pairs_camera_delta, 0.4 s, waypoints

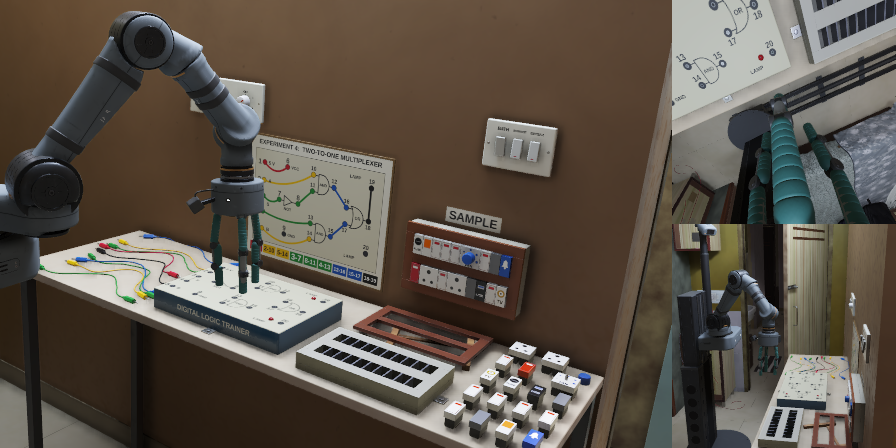R -189 110 1419, -1 98 21, 98 5 -21, 66. Base. Camera 682, 7 -96 -28

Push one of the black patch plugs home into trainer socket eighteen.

position x=-48 y=-64 z=+121 rotation rx=-3.9 ry=-16.8 rz=-7.8 grip=-42 | base forward=+0 left=+0 turn_left=+0.0
